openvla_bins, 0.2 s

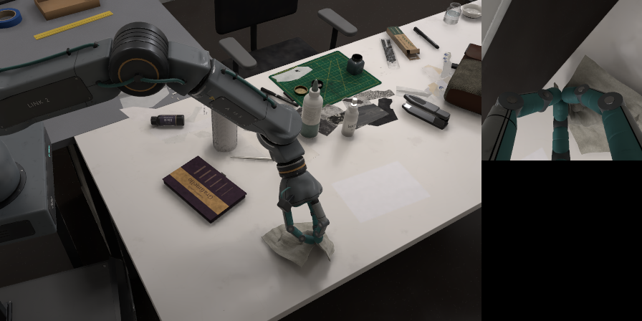R 160 166 1026, 32 93 19, -52 1 85, 1, tips 0 -9 144, 8 4 143, -8 3 143. Camera 1683, 0 -70 -71

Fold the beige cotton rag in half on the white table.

134 112 120 106 117 113 0 128 128 128 128 128 128 128 128 128
